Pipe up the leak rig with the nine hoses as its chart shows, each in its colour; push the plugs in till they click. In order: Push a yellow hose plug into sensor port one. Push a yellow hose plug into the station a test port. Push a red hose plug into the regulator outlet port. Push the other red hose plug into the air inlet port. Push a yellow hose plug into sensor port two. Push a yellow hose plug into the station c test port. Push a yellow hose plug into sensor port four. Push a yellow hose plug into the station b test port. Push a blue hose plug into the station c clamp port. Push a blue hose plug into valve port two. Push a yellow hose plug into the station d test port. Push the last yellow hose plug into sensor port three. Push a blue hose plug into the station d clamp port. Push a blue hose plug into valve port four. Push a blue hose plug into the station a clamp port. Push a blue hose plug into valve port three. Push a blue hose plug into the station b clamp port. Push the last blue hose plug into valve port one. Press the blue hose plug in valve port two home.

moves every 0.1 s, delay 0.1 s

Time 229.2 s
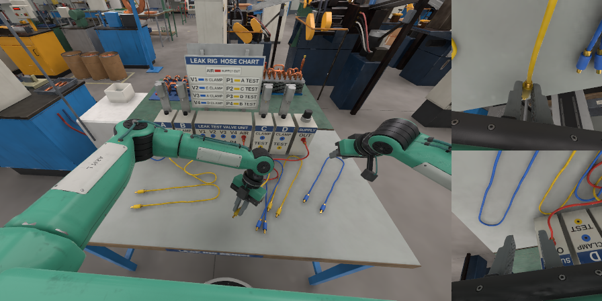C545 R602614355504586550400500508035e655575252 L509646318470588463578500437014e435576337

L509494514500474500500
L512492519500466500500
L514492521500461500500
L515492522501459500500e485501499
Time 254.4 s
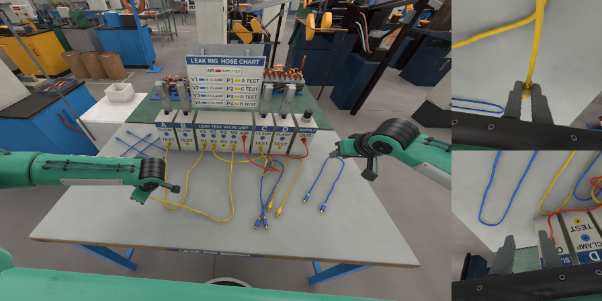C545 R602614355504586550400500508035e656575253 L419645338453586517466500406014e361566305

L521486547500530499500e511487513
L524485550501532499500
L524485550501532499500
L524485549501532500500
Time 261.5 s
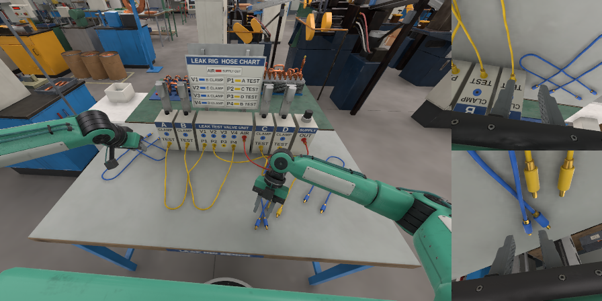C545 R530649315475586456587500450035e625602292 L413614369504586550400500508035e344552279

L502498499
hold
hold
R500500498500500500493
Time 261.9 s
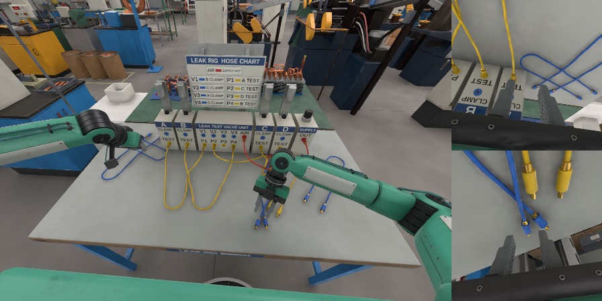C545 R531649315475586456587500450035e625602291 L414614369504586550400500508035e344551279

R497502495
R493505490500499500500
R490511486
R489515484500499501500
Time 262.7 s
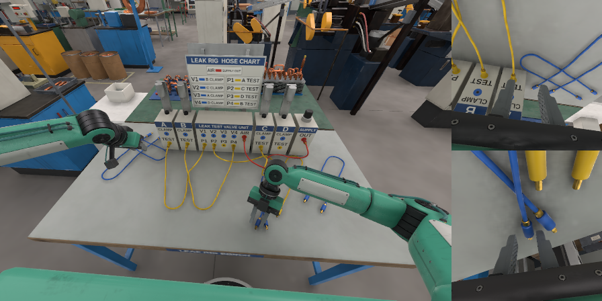C545 R525657308475586456587500451028e622607290 L414614369504586550400500508035e344551279

R501503500
R504501503
R507501507
R509501510
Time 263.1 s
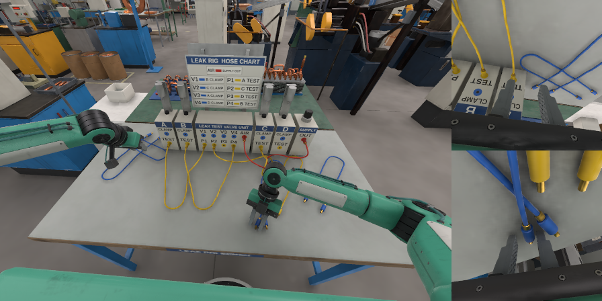C545 R525658308475586455587500451027e622607290 L414614369504586550400500508035e344551279

R509501510
R508501508
hold
hold
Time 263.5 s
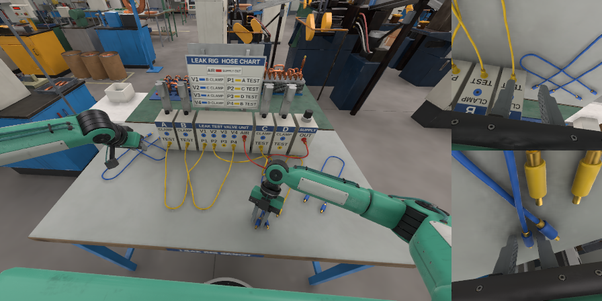C545 R528658311475586455587500451027e623607290 L414614369504586550400500508035e344551279

hold
R502501501
R502501501501499500473
R503502502502499499500
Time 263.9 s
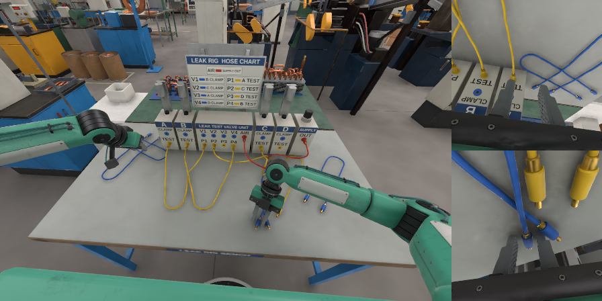C545 R528658311475586455587500451027e623607290 L414614369504586550400500508035e344551279

R503502502
hold
hold
hold
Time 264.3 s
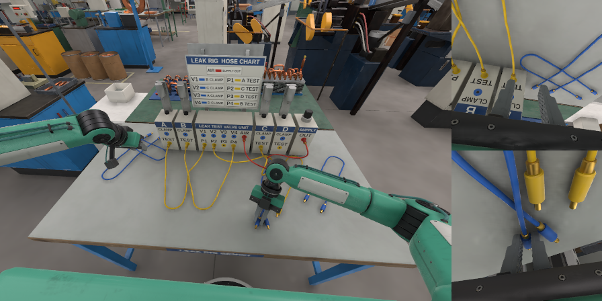C545 R528658312476586456588500452014e623606290 L414614369504586550400500508035e344551279

hold
R501497500
R501491500501501500500
R500482499
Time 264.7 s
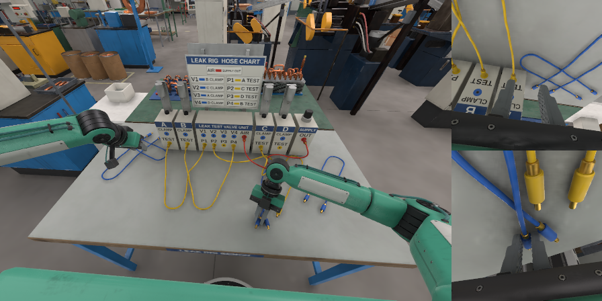C545 R529657312476587457587500451014e623606290 L414614369504586550400500508035e344551279

R500476498
R500478498
R501483498
R501491499
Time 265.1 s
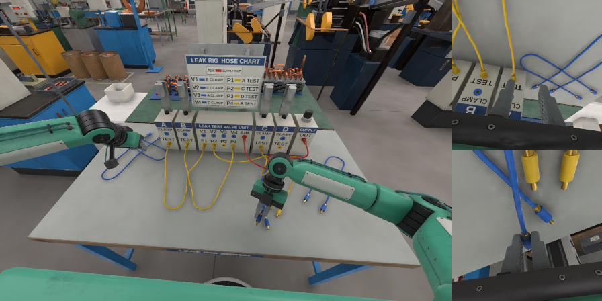C545 R528648311476587457587500451014e624603291 L414614369504586550400500508035e344551279

hold
hold
hold
R501498503500505501500
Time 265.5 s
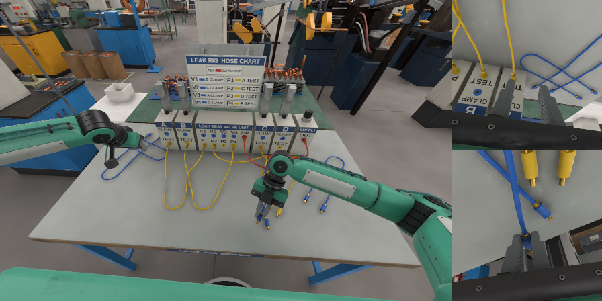C545 R528648311476587457587500451014e624603291 L414614369504586550400500508035e344551279

R501496509500511501500
R501494517500519500500e508495495
R501492525500527500500
R502489533501535500500
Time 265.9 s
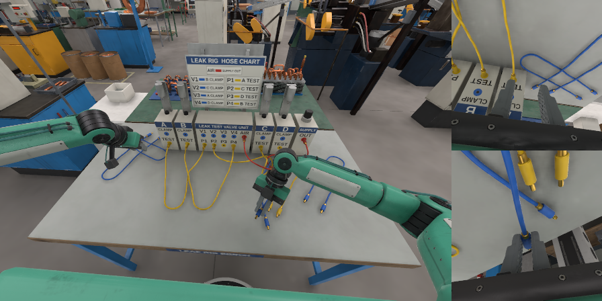C545 R529646318465587464572500430014e627601289 L414614369504586550400500508035e344551279

R504487538501540501500
R504487540500542501500
R505487541500542501500
R505487541500542500500
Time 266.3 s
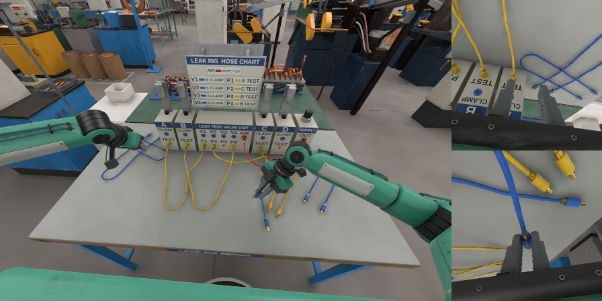C545 R530641335451586489521500402014e631600285 L414614369504586550400500508035e344551279

R507487542501543500500 L500499499
R507487541501543501500
R508486541500543501500
R508487540500542500500
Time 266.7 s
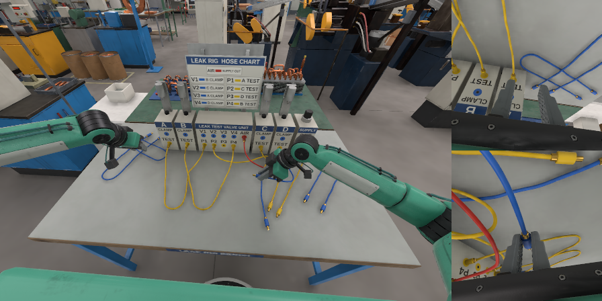C545 R533636353453586520461500408013e632600285 L414614369504586550400500508035e344551279

R509487541500543500500
R510487540500543500500
R511487539501543500500
R511488538501542500500e475502523
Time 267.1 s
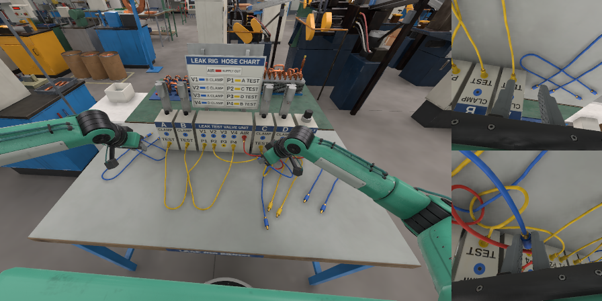C545 R537631370473586543415500447014e625602291 L414614369504586550400500508035e344551279

R510490537500541500500e471501525
R509494533500536500500e472501523
R508500528500529500500
R507506522500519500500
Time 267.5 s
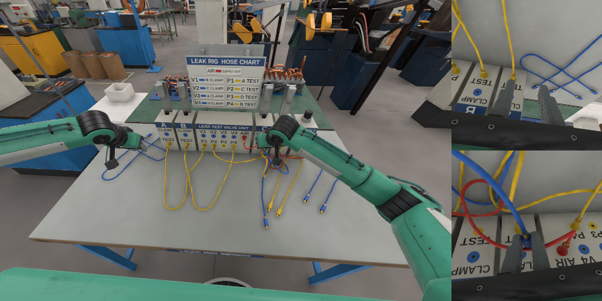C545 R541629384498586550400499496014e614602300 L414615369504586550400500508035e344551279

R505508517501511500500
R503508512
R501505508500501500500
R501502504
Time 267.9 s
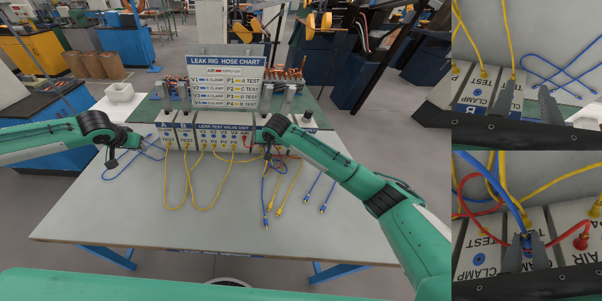C545 R542632390503586551400500506014e610603303 L414614369504586550400500508035e344551279

R501500502500500500500
hold
hold
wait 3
R502499502499502500500
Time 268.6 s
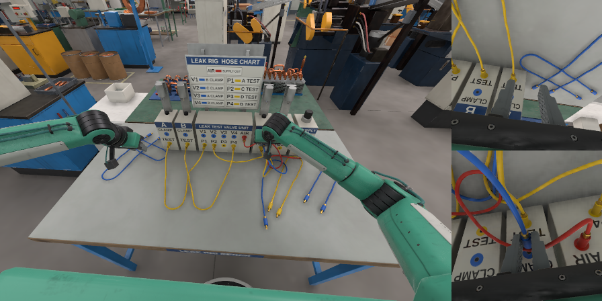C545 R542632391503586551400500506014e610603303 L414614369504586550400500508035e344551279

R503499505498503500500
R502499508
R502499510
R502499511
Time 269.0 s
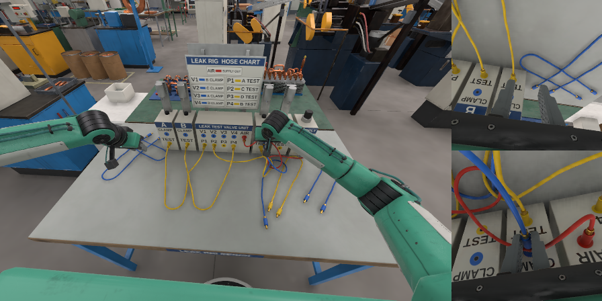C545 R543633394504587549400500509014e608602305 L414614369504586550400500508035e344551279

R502499511
R502499511
R502499512
R502499511
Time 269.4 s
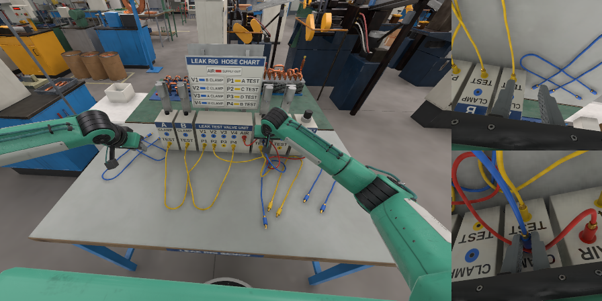C545 R543633398504588548400500509014e606602308 L414614369504586551400500508035e344551280

hold
R501499501
R501499497
R501499496
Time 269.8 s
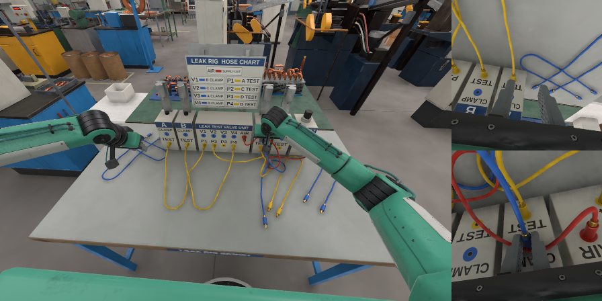C545 R543633398504587549400500509014e606602306 L414615369504586550400500508035e344551279

hold
hold
R500499498
R500499499500500500517
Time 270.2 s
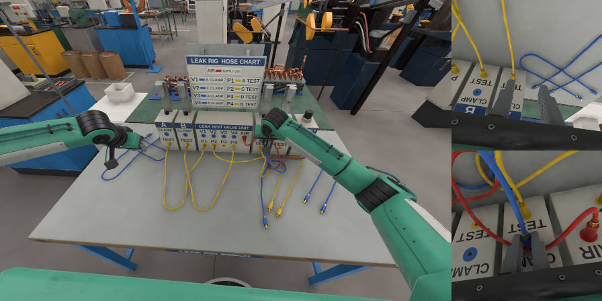C545 R543633398504587549400500509014e606602306 L414614369504586550400500508035e344551278

hold
hold
hold
hold
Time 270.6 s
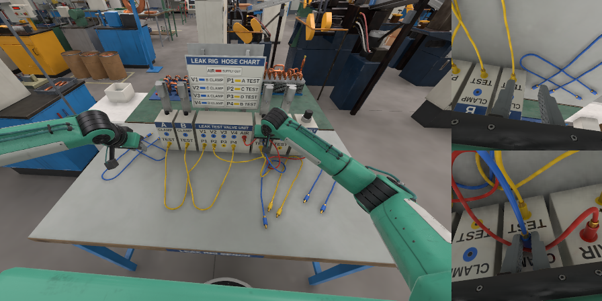C545 R543633398504587549400500509016e606602306 L414614369504586550400500508035e344551279

R501499499
R501498499
R501494496
R500488492500499500504
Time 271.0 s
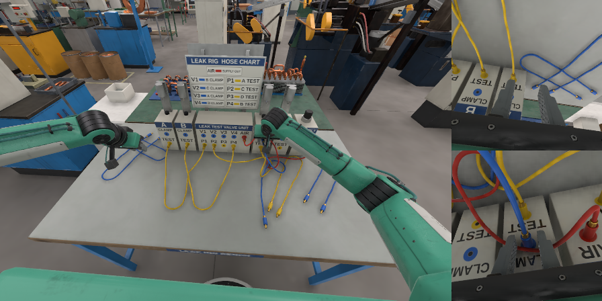C545 R543632397504587549400500508030e606602306 L414614369504586550400500508035e344551279

R499483485500493500500
R497482478500487500500
R496486472500477500500e524493488
R494493468500468500500
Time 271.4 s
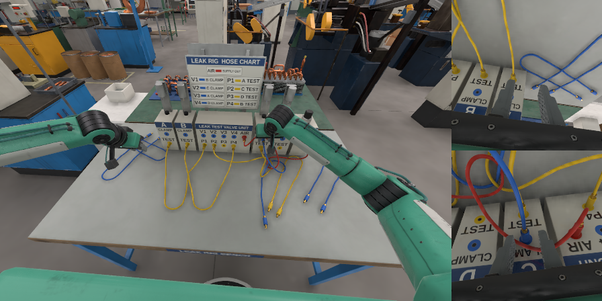C545 R541625389495587549401500490034e613600303 L414614369504586550400500508035e344551279

R493501466500459500500
R491508464500454500500
R492510463500452500500
R492511462500452500500
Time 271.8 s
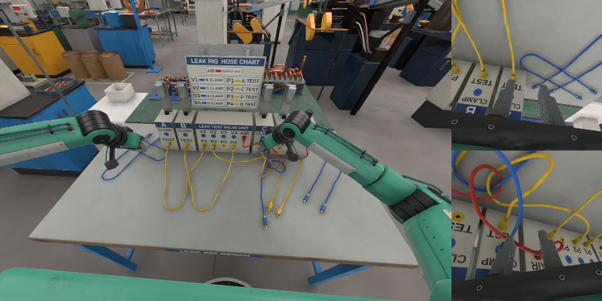C545 R538628375468587537425501434034e624599294 L414614369504586550400500508035e344551279

R493511462499452501500
R493511461499451501500
R495511460500451500500
R496511460500452500500
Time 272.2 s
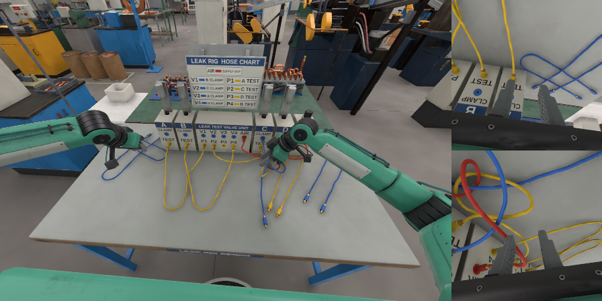C545 R535632359451587508485500401034e628598290 L414615369504586550400500508035e344551279

R497511460499452500500
R497511460499451500500
R499511461500451500500e488499513
R500511461500452500500
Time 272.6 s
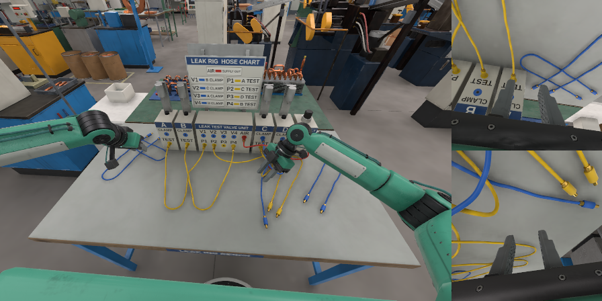C545 R534637343457587475552500414034e625599293 L414615369504586550400500508035e344551279

R501511462500452500500
R502511463499452500500
R502512465499456499500e484499514
R502514468500461499500e489490515
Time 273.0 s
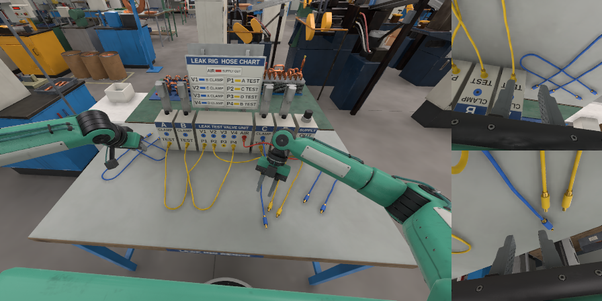C545 R534643327486587452596500471034e619599299 L414614369504586550400500508035e344551279

R502515473500470500500e493490511
R502514479500479500500
R502511486500489500500
R501509491500496500500
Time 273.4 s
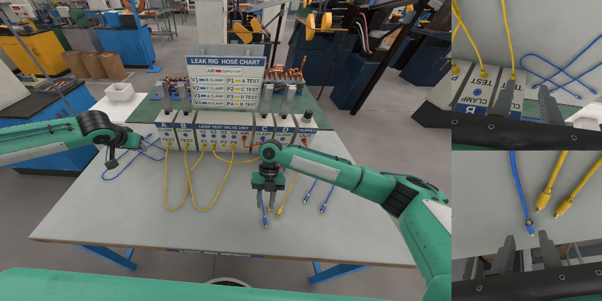C545 R535648319499587450600500497034e617597301 L414615369504586550400500508035e344551279

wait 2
R501499499
hold
R501500499
R502504497497500500500
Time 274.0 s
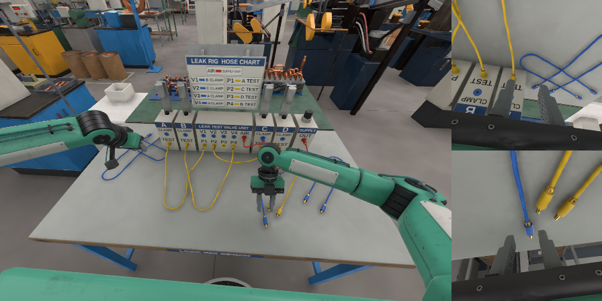C545 R535649318499587450600500498034e617598301 L414615369504586550400500508035e344551279

R502508494494500500500
R502513490494500500500
R502515487496500501500
R502515487498500501500
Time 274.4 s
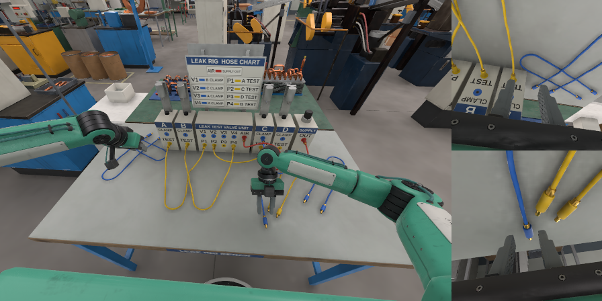C545 R535653316499583444600500498034e617601299 L414615369504586550400500508035e344551279

R501512490499500500500
R501509493
R500505496
R501502498
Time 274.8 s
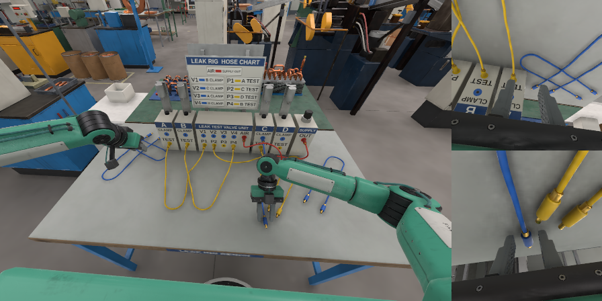C545 R535658312499582443600500498034e617603298 L414615369504586550400500508035e344551279

hold
R501500499500500500466
hold
hold
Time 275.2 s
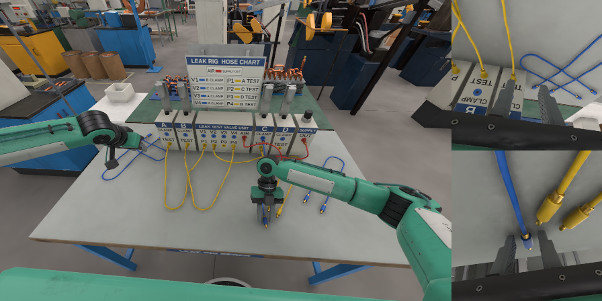C545 R535658312499582443600500498014e617603298 L414615369504586550400500508035e344551279

hold
R500499499
R500495499
R500488498
R501480499
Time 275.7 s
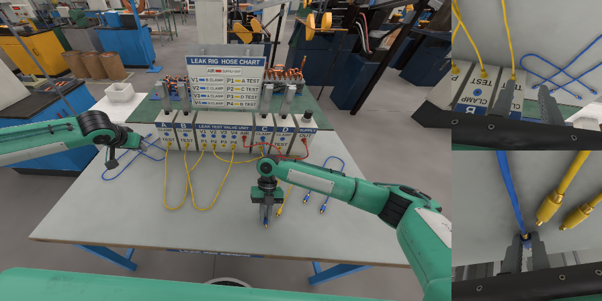C545 R535656312499582443600500498014e617603298 L414615369504586550400500508035e344551279

R501476499e505483507
R501478498e504480509
R500483499e503483508
R500491499e501492504
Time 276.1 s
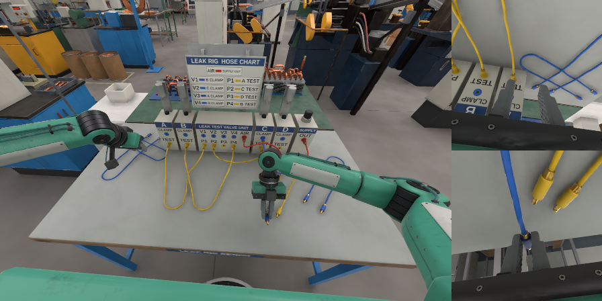C545 R535649312499582443600500498014e619596301 L414614369504586550400500508035e344551279

hold
hold
hold
R497498502500505500500
R493496507500510500500
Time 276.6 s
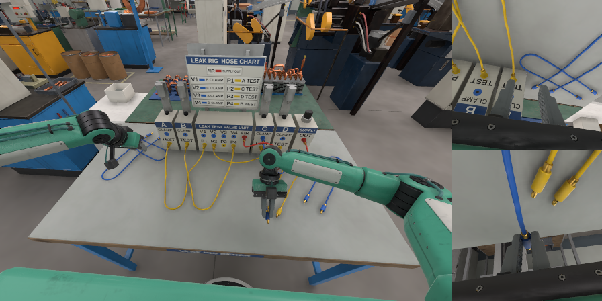C545 R535647312499582443600500497014e619595301 L414614369504586550400500508035e344551279

R487495514501519500500
R481493521501526500500
R476491527501534500500
R473490532501539501500
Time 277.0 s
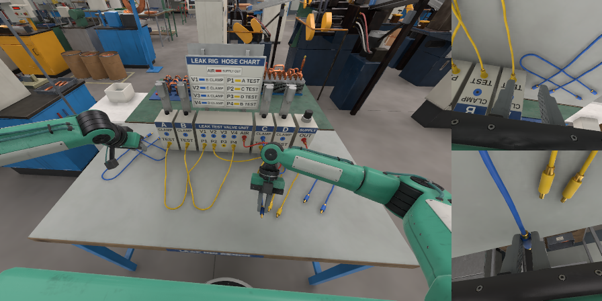C545 R529645319482582446595499468014e618596301 L414614369504586550400500508035e344551279

R472490534501541501500e501500499
R473490535501542500500
R473489536501542499500
R474489536501542499500
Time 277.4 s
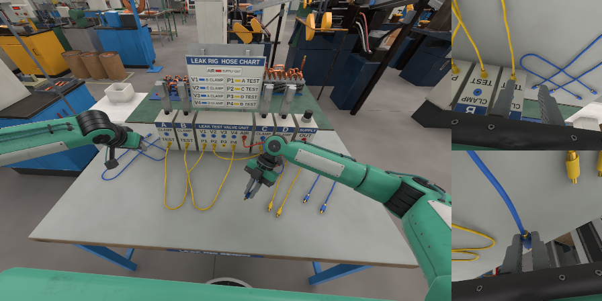C545 R517641334456583466561499420014e619596300 L414614369504586550400500508035e344551279

R474489537502542500500
R475489536502542500500
R476489536501542500500
R477489537500541499500
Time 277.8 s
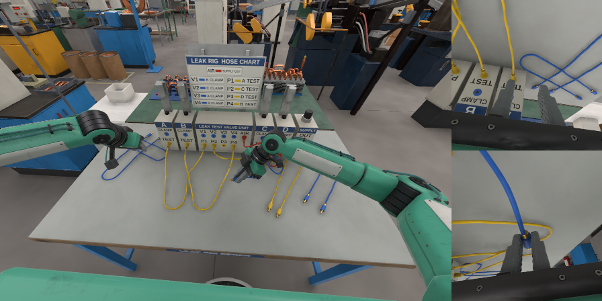C545 R506637349445584497505500400014e615597303 L414614369504586550400500508035e344551279

R477489537500541499500
R478489537501542499500
R479489536501542499500
R480489535500542499500
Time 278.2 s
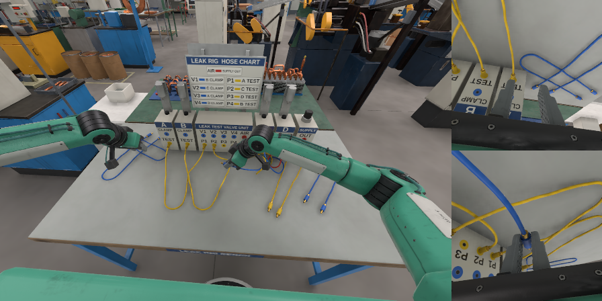C545 R497633365454585527448499414014e603597310 L414614369504586550400500508035e344551279

R481489534500542499500
R482489534500542499500e448497520
R482490533500541499500e444494519
R483492531500540499500e441493516
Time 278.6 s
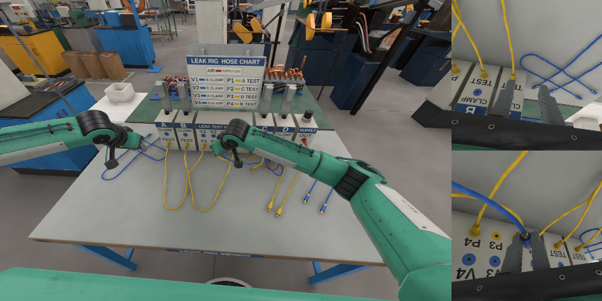C545 R489629380478585547409499458013e583596318 L414614369504586550400500508035e344551279

R486498527500534500500e446495511
R489502524501527500500
R494506519501517500500
R498508515500510499500
